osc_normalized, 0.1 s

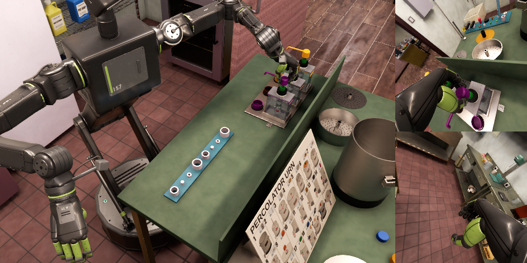R 540 -398 264, 1 0 -100, 93 -37 1, 50, tips 15 14 124, 21 79 125, 4 80 125, -12 80 122, -27 82 109. L 380 536 203, -3 -2 -100, -40 -92 3, 21, tips 13 -28 124, 24 -63 125, 6 -65 125, -10 -42 56, -22 -42 51. Base. Camera 1016 -423 1066, -54 43 -73, 63 78 -1

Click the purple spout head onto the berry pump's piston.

[0.000, 0.000, 0.000, 0.000, 0.000, 0.000, -0.05, 0.000, 0.000, 0.000, 0.000, 0.000, 0.000, 0.000, 0.000, 0.000, 0.000, 0.000, 0.000, 0.000, 0.000, 0.000, 0.004, -0.004, -0.010, 0.000, 0.000, 0.000, 0.87, 0.000, 0.000, 0.000, 0.000, 0.000, 0.000, 0.000, 0.000, 0.000, 0.000, 0.000, 0.000, 0.000, 0.000, 0.000, 0.000, 0.000, 0.000]
